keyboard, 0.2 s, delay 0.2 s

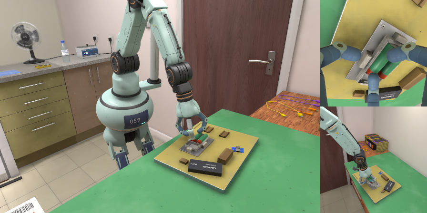R 110 449 734, 20 97 -16, 77 -25 -58, 40, tips 0 -28 133, 25 14 130, -25 14 130. Camera 487, -2 40 92, 100 5 0

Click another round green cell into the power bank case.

> r9 index -1 0 1
